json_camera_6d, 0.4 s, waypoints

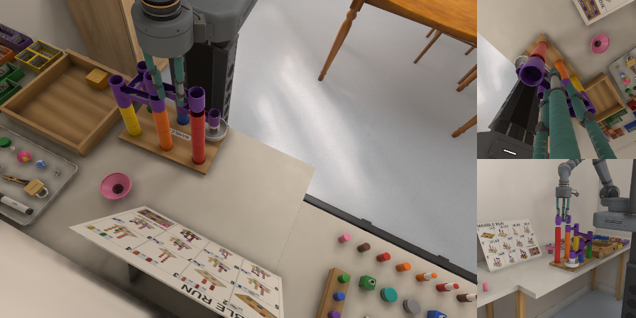R -146 -149 639, -10 50 86, -38 78 -49, 38. Base. Camera 791, 11 -48 -87
{"arm": {"position": [-0.146, -0.149, 0.639], "rotation": [0.921, 0.375, -0.110, -0.378, 0.784, -0.493], "gripper": 0.038}, "base": [0.000, 0.000, 0.000]}

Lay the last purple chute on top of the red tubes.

{"arm": {"position": [-0.147, -0.145, 0.645], "rotation": [0.920, 0.378, -0.106, -0.379, 0.786, -0.488], "gripper": 0.033}, "base": [0.000, 0.000, 0.000]}
